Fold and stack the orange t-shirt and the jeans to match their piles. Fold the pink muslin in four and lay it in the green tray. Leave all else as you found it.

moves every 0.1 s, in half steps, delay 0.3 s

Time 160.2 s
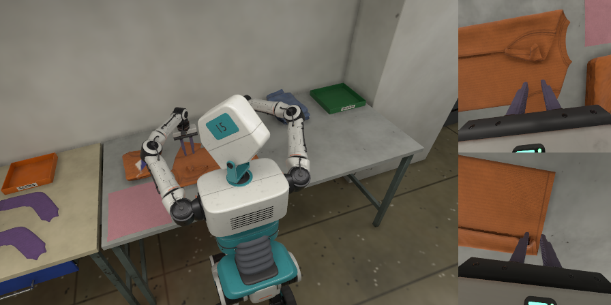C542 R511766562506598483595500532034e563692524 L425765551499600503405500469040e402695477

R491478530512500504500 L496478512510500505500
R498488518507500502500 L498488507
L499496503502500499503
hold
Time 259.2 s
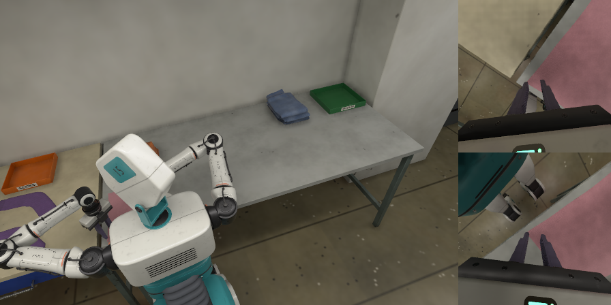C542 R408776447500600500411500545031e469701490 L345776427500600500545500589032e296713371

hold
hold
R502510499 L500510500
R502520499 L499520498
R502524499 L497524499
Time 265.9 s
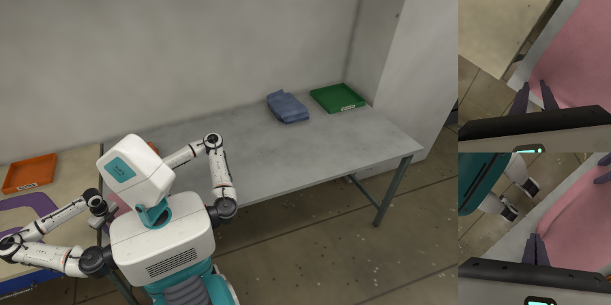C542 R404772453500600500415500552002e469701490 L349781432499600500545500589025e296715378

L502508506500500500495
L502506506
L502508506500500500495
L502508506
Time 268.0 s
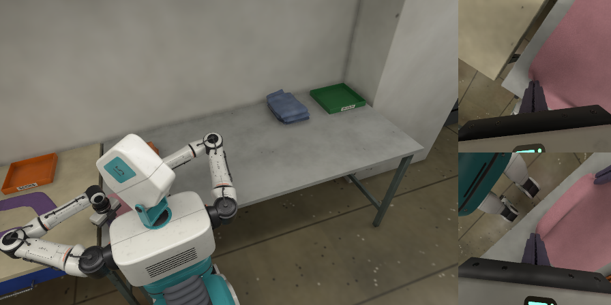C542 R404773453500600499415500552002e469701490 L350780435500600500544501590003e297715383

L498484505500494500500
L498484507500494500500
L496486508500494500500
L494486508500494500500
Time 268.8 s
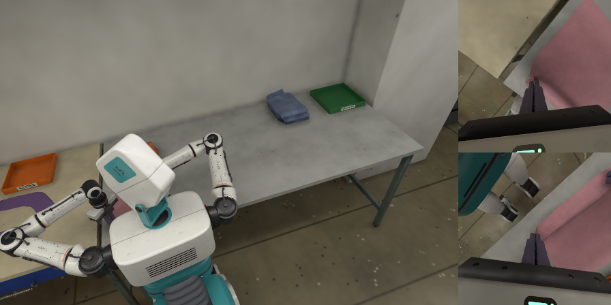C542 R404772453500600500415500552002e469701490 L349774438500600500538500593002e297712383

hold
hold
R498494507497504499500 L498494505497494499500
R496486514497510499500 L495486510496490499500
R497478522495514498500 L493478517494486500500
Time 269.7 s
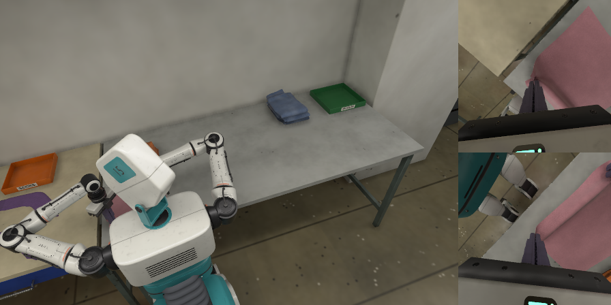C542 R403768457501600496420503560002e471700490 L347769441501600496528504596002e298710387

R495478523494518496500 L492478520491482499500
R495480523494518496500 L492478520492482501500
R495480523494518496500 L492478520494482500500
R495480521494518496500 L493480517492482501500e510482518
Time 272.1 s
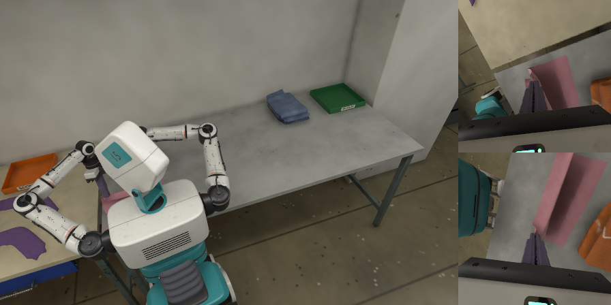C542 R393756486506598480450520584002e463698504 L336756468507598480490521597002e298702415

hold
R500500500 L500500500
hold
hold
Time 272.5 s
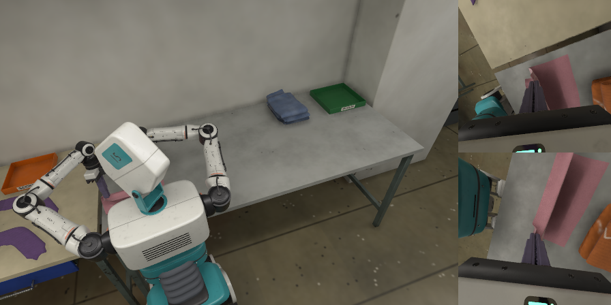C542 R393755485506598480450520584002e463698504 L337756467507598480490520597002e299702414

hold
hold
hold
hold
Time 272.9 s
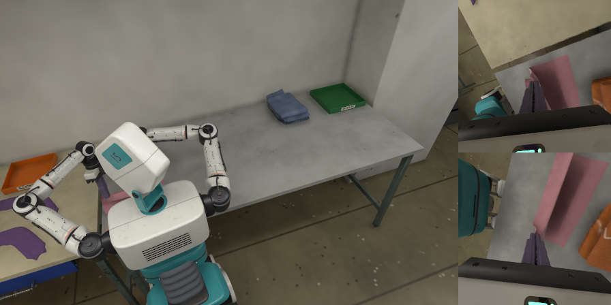C542 R393755485506598480450520584002e463698504 L337756468507598480490520597002e299702414

hold
R499502504499506498500 L499502503498496501500
R498506507497512497500 L496506506494492502500
R498512511494516494500 L495512510490486501500
R498514513491520492500 L494514513488484502500e514494523
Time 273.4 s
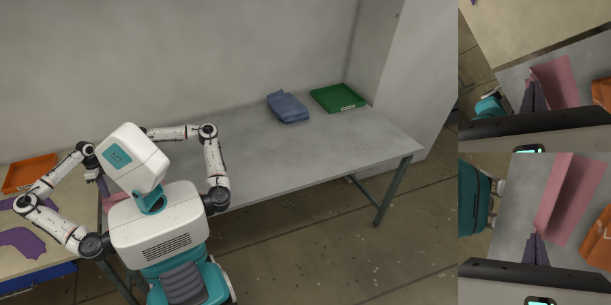C542 R393755485506598480450520584002e463698504 L337756468507598480490520597002e299702414

R499516515491522492500 L493514515489484504500e518484521
R497516516491522492500 L493514515489482504500e516490522
R497516516493522492500 L492516513489482504500
R496516514492522490500 L492516513489482504500
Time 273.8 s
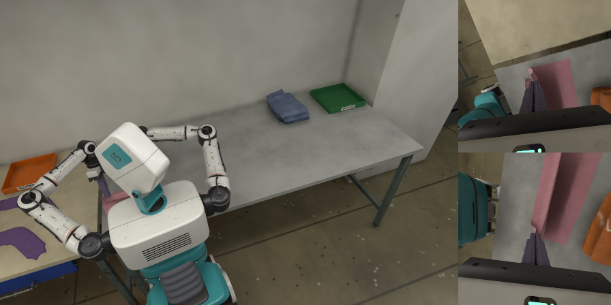C542 R392758488507596473465527589002e462701504 L336759470509596473478529593002e302701419

R498516513490522491500 L492516513489482504500
R499516515491522492500 L492516513489484504500
R499518515493522492500 L492516513487484505500e520502527
R497518516492522490500 L492516513487486505500e524494528
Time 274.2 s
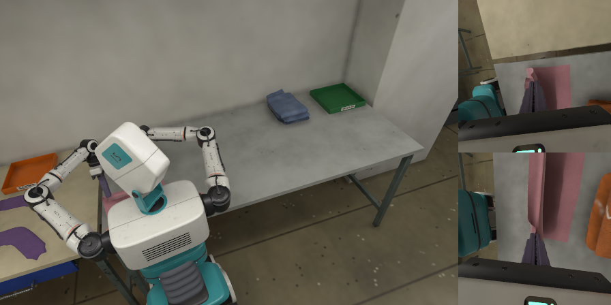C542 R391762491508594466482535592002e460703505 L335762473511593466465536587002e305702425

R497518516492520490500 L492516513489488504500e524496526
R499518515492520488500 L492516513489488504500
R498518513492522488500 L492518513489488504500
R498518513492522490500 L492518513489488506500
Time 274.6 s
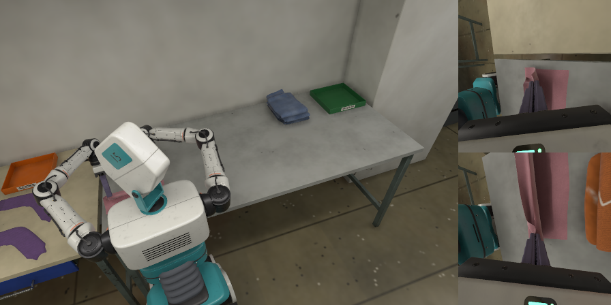C542 R390765494507591459499542591002e458707505 L333766476514590458456543579002e309702431

R499518515492520490500 L491518511489490506500
R499518515492520490500 L491518511489490504500
R496518514492520488500 L492520513489488504500
R498518513492520488500 L491518511489490504500
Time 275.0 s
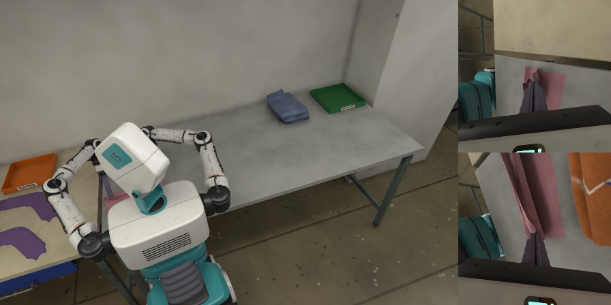C542 R389769497506587452517547587002e456710505 L332769479516586452448548570002e314706437

R499516511493516492500 L494514508491492503500
R498512507496512495500 L496510506493494504500e523504517
Le514496510
hold
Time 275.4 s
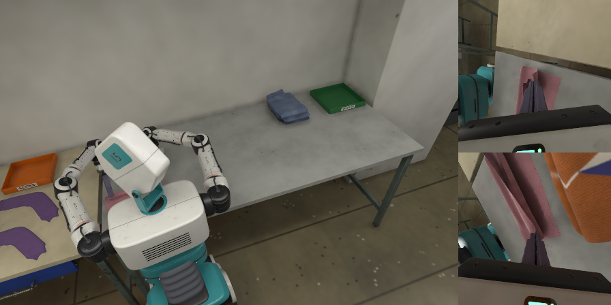C542 R388772500505584446531550581002e453713505 L331773482518583447443553562002e319710442

R503500501
hold
R502500499
R504500492 L501500496
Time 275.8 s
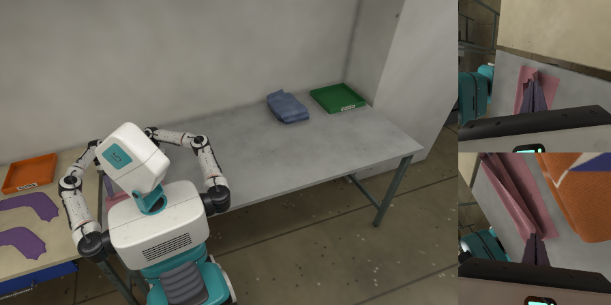C542 R388773500504583445535551579002e453715505 L331774482518582445440553560002e322711444

R506500487497500499500 L502502489
R507500485 L502502487
R507502483 L502500487
R507502483 L504500486
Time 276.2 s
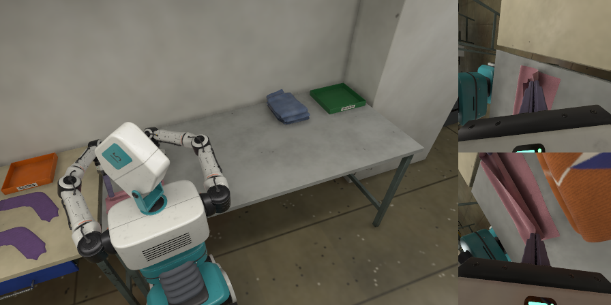C542 R389774499504583445535551579002e454715505 L331774481518582445440553560002e321711444

R506500485497498499500 L504500488
R504498492 L502500493
R503500497
hold
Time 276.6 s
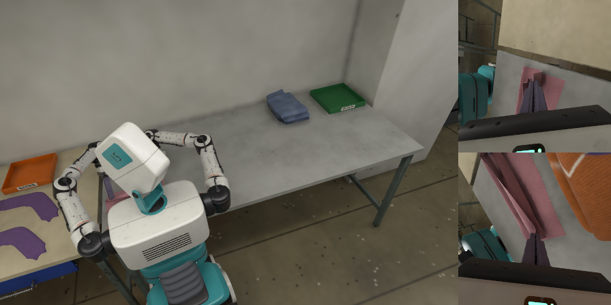C542 R390774495505582443535552578002e456715506 L333774478518582446440553560002e317709441

hold
R498498507502500499500 L496498506
R495498516 L494498513
R493498523503500501500 L492500520503500501500
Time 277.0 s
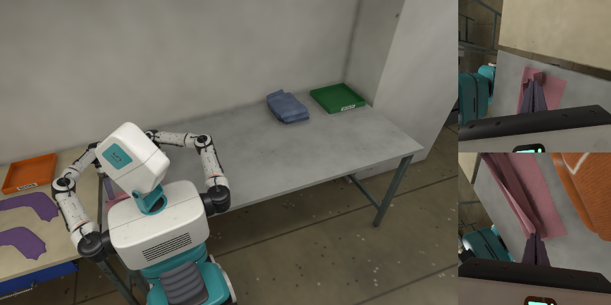C542 R390774495505582443535552578002e457715506 L333774478518582446440553560002e317709440

R492502526 L491502522
R493506528504500501500 L489504523505500502500
R495510527 L489508523505502502500
R496510520 L491510518505502502500
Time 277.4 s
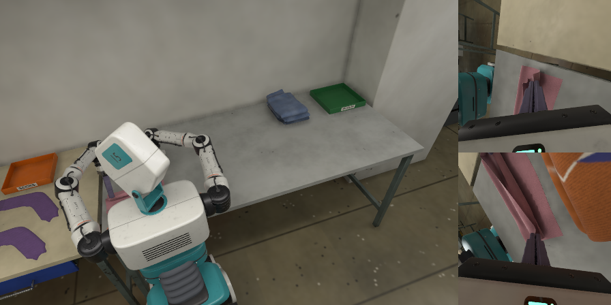C542 R389774499504583444535551578002e455715505 L332774481518582446440553561002e319710442

R499512515502500499500 L494510513503500503500
hold
hold
hold
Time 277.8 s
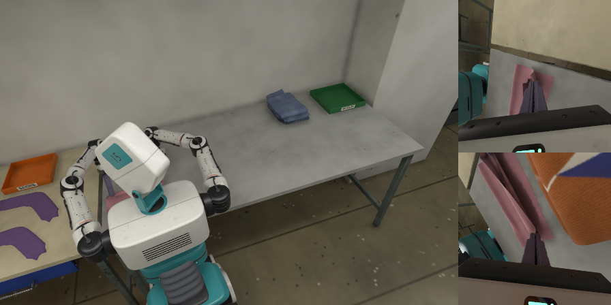C542 R387776504504584445535550579002e451716504 L330776486517584449440550562002e323712445

R501500502500498500510 L497500499501500502510
R501500502500498500507 L497500499500500500508
hold
hold
R500500500500500500505 L500500500501502502505
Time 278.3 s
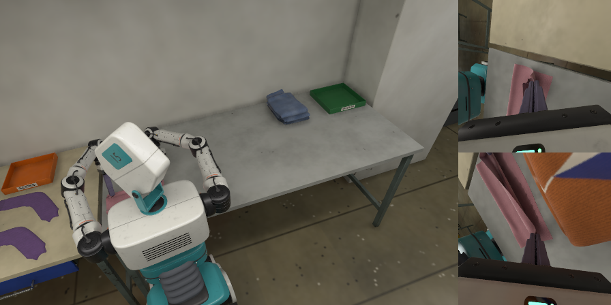C542 R387776504504584445535550579002e450716504 L330776486517585450439549562002e323712445

hold
L500500500500500500500
hold
hold
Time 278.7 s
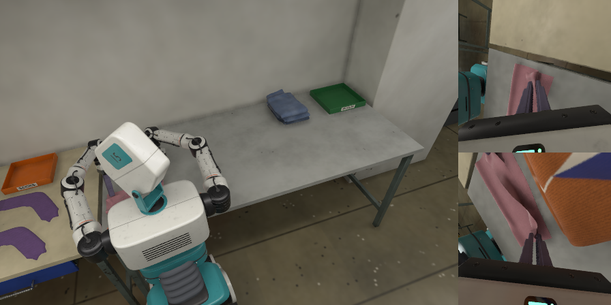C542 R387776504504584445535550579008e450717504 L329776486516585450440549563010e323712445

hold
R501498502502500499500 L501500502502500499500
R497492510506504500500 L497494510505498502500
R495486521513506500500 L492484520510496505500e502476495
R495476529519508500500 L490476527518496509500e492468488
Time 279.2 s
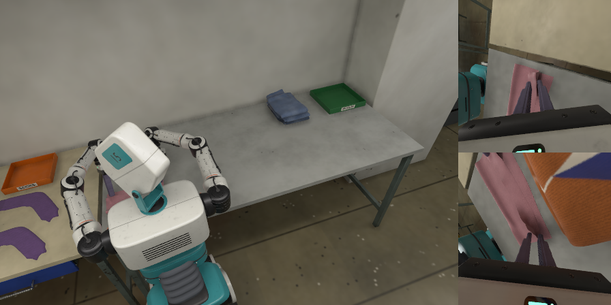C542 R387776504504584445535550579017e450717504 L329776486516585449440549563017e323712445

R496470531523512499500 L491470529522494509500e482462479
R496468527524516496500 L493466523520490510500
R501466521522516497500 L498464520519488512500
R502466518522516497500 L504464518519488512500
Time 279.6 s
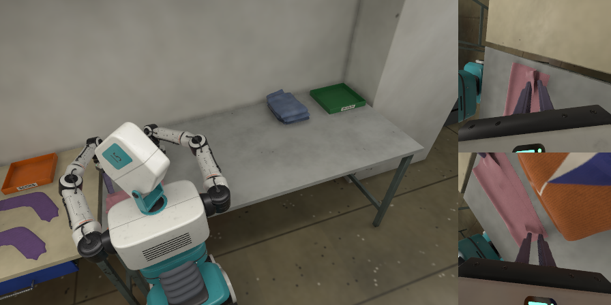C542 R387772509502589455539541583017e452711504 L328773490514590459436540566017e321706443

R505466515522516497500 L507466514518486511500
R504472511518514496500 L508474512515490507500
R504480507512510498500e509472495 L507480508510494505500
L503490503505496502500
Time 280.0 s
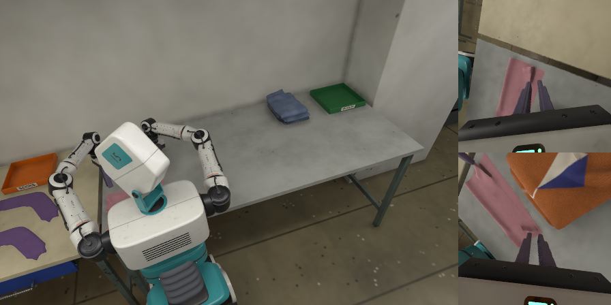C542 R387765514500596471550525583017e456702503 L328765495508596473427524564017e317698437

hold
hold
hold
R499500492502498499500 L498500494503504501504
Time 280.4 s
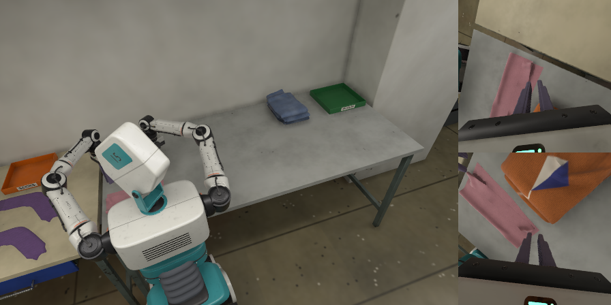C542 R387761515500598479555518581017e458699503 L329761496506598480423517562017e316695435

R499500484504494501500 L496500489507510502511
R499500477507490502500 L494500483510514503500
R500502475507490502497 L495502479511518502515
R499504473509488501500 L494504477514520504500
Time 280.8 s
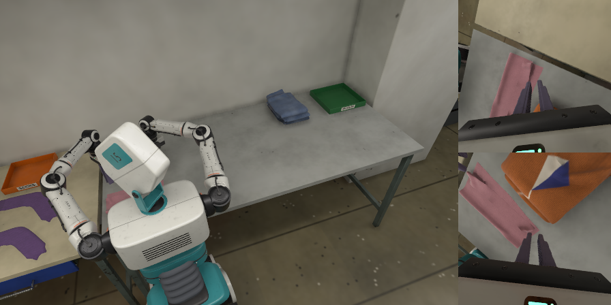C542 R387762514500598479555518582017e458698503 L329761496506598481424517563017e315695434

R498504471509488501497 L493504479514520504507e472488457
R497506473507488502500 L495504480512520504500
R498508475507488502500 L496506482512518504507
R498510475509488501500 L496508482512518504500
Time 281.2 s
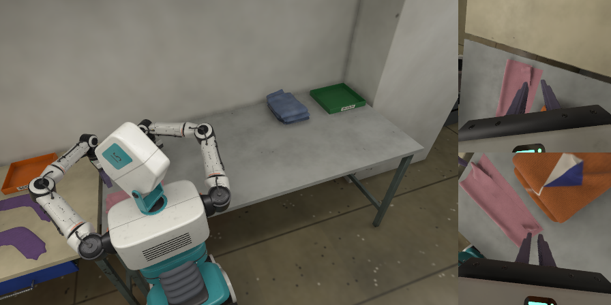C542 R387762508501599486547512588014e461696502 L327762491500600491434507575042e308692423

R496510476509488501500 L496508482512520504507
R494512477507488502500 L499508484512520504500
R495512479507488502500 L499510485514518504507
R495514479509488501500 L500512487514518504500
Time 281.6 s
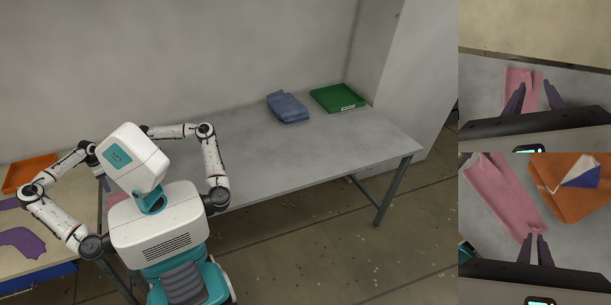C542 R387764503500600491540508591014e461695502 L326763487497600499444499583048e304692417

R493516479509488501497 L501512489512520504507
R493518481509490501500 L501514489512520504500
R493522481509488501497 L502518489511518502500e487506469
R492534482507484502497 L502532489507512502500
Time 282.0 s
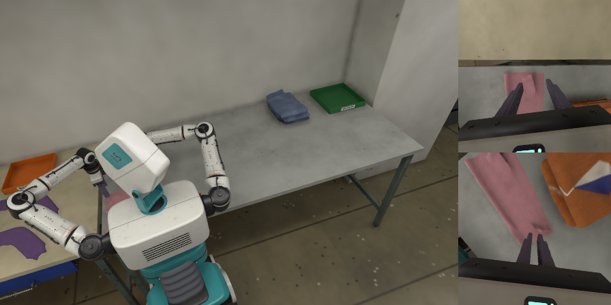C542 R385766498500600498531502595014e461694502 L326765484494599511457488589062e299694408

R490546484507484502500 L503544490
R494546489504486501500 L504548492
R495536491503488501500 L502538493502500499500
R499520496 L501520497
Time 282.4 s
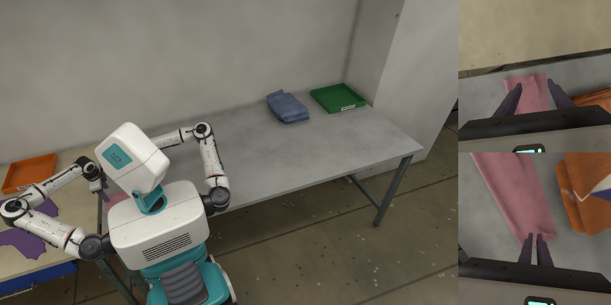C542 R384772494499600504521496598011e459694501 L327770481493598519469480593069e296696403

R499506498
R500502500 L500500500
hold
R501500502
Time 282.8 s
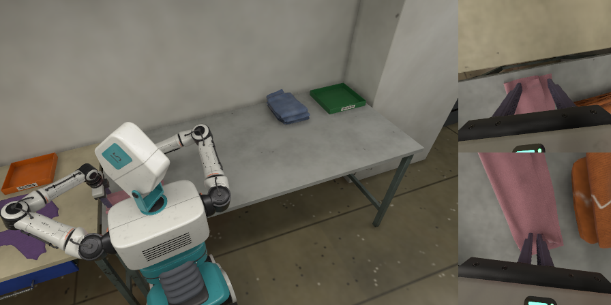C542 R383780492497600507513494599011e457697502 L327778480493598520469479593069e295699402

R504500507 L498500507
R507500514 L496502514
R505502521499498498500 L493502522
R504502524499496498500e504498501 L490500527
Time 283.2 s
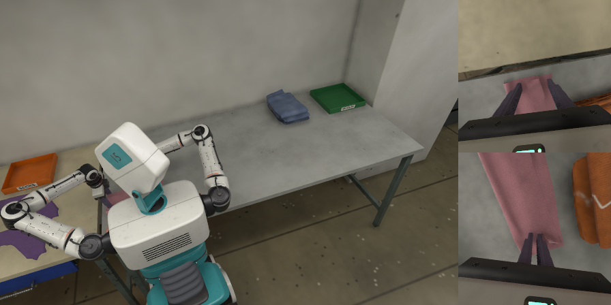C542 R383780492497600507513494599011e457697502 L327778480493598520469479593069e295699402

R502500525500496500500 L491500529
R500498525502496499500 L491500530
R500500523502496499500 L490500531
R499500522500494500500 L488500532
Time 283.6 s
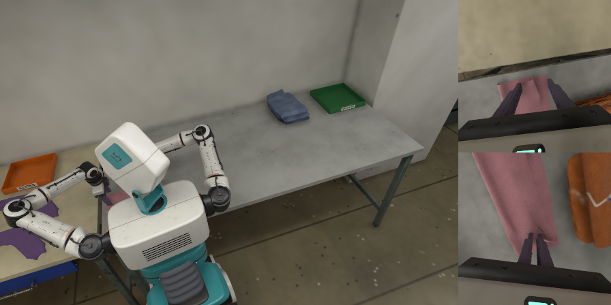C542 R384780496498600506512494599011e458698503 L326778485493598520469479593069e296699405

R500500523 L490500531
R497500522500496500500 L490500531e512496523
R497500522502494499500 L490500531
R498498520502492499500 L490498531
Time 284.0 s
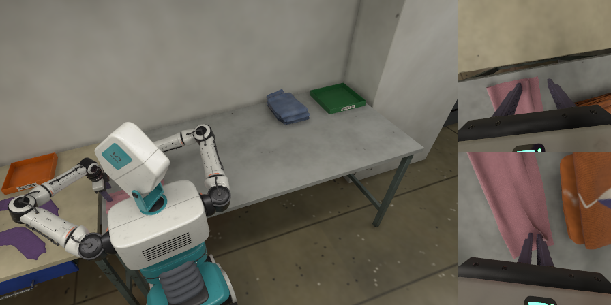C542 R384780501498600506508494599011e459698503 L323778491494598520469479593069e297700410

R498500520500492500500 L490500531
R498500520500494500500 L490500531
R498500520500494500500 L490500531
R498500520500492500500 L490500531
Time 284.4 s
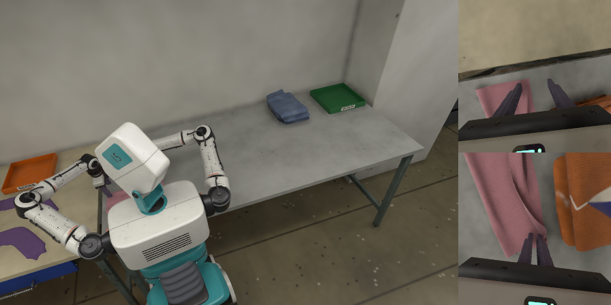C542 R383780507498600507503493600011e459700503 L321778499494598520469479593069e300700416

R498500518500492500500 L490500531
R498500518502494499500 L491498529
R496500514502496499500 L493500523
R497500510500496500500 L495500516
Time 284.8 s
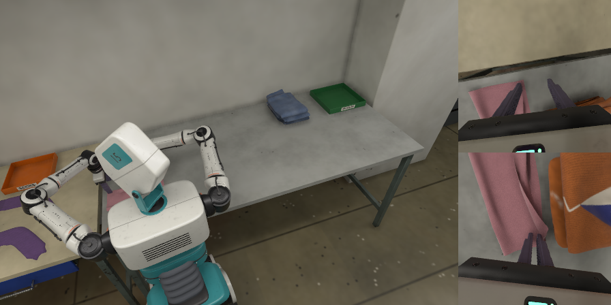C542 R383780511498600506497494600011e459701504 L319778506494598520469479593069e303702421

R499500504 L497500510
hold
L500500500500500500500
hold
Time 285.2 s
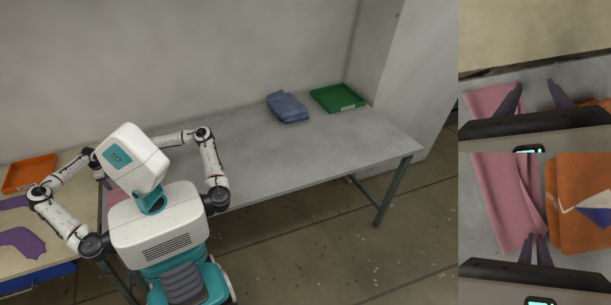C542 R382780514498600507494493600011e458702504 L317778510494598520469479593069e304703424

hold
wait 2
L501484491500498494489e497488491
L505468479498498488471
L511466464498498482500
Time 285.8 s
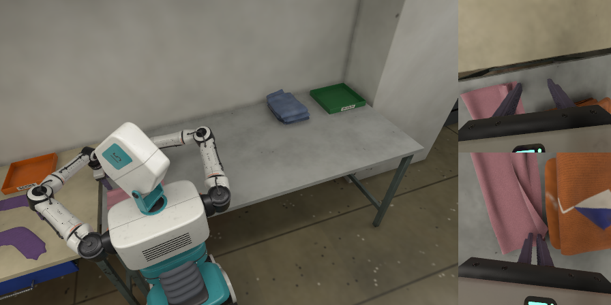C542 R382780514498600507494493600011e458702504 L317778510494598520469479593069e304703424

L518476454496496476460
L520486442497496472464
L523496433497496472472
L525502426495496472500e469516435
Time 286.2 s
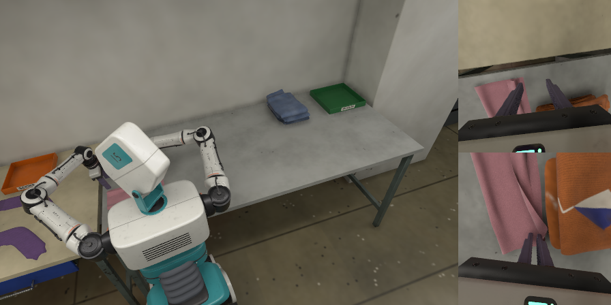C542 R382780514497600507494493600011e458702504 L320772503506598518465485592040e300701417

L528504427495498474500e473516433
L527518431498500475500e475524434
L525534438499502477500
L516538461497502484500
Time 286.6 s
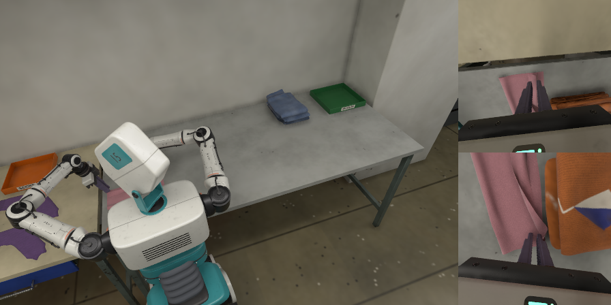C542 R382780514497600506494493600011e458702504 L325771488525595517460495592012e293705403

L507534483
L502520495
L499508498
hold
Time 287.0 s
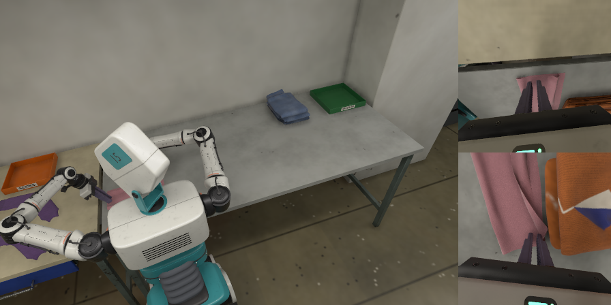C542 R382780514497600507494493600011e458702504 L329779479536592515461500592012e290710395

hold
R490500497499500503500
R481500494498500505500
R470500493496500508500
R463500492495500510500
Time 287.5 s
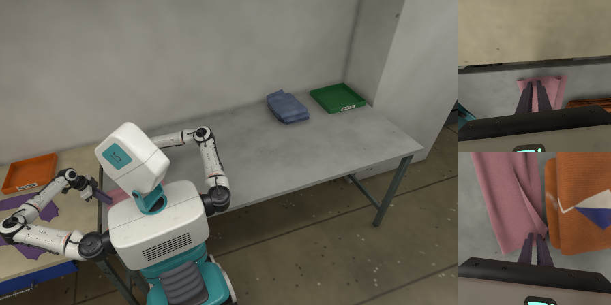C542 R382780514498600507494493600011e458702504 L329780479536592515461500592012e290711395

R462500488495500510500
R462500488495500510500
R462498488497500510500
R462500488498500507500
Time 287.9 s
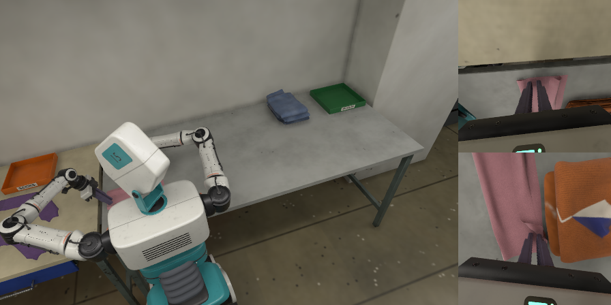C542 R376780512491600503494496600011e455704504 L329780479536592515461500592012e290711395

R464500487498500507500
R464500487498500507500
R464498487498500507500
R464500487498498507500
